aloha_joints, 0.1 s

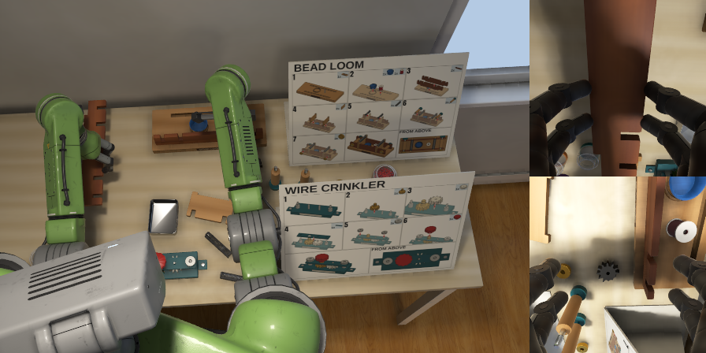R joints -17 30 21 60 54 -141 61, 599 -48 125, 1 -1 -100, 98 18 1, 105, tips 19 -61 147, 18 60 147, -18 60 147, -18 -60 147. L joints 12 -15 74 48 51 -136 139, 498 288 117, 1 1 -100, 18 -98 0, 47, tips 18 31 146, 18 -32 146, -18 -32 146, -18 31 146. Torso joints 745. Base. Camera -25 -194 1469, 37 4 -93, 12 -99 0
[0.210, -0.255, 1.287, 0.844, 0.887, -2.373, 2.428, 0.37, 0.018, 0.031, 0.146, 0.018, -0.032, 0.146, -0.018, -0.032, 0.146, -0.018, 0.031, 0.146, -0.289, 0.520, 0.363, 1.041, 0.941, -2.466, 1.057, 0.83, 0.019, -0.061, 0.147, 0.018, 0.060, 0.147, -0.018, 0.060, 0.147, -0.018, -0.060, 0.147, 0.745, 0.000, 0.000, 0.000]

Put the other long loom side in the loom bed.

[0.210, -0.254, 1.296, 0.834, 0.902, -2.391, 2.441, 0.25, 0.018, 0.014, 0.141, 0.018, -0.008, 0.140, -0.018, -0.009, 0.140, -0.018, 0.009, 0.140, -0.289, 0.518, 0.365, 1.043, 0.943, -2.468, 1.059, 1.00, 0.019, -0.074, 0.147, 0.018, 0.074, 0.147, -0.018, 0.074, 0.147, -0.018, -0.074, 0.147, 0.745, 0.000, 0.000, 0.000]
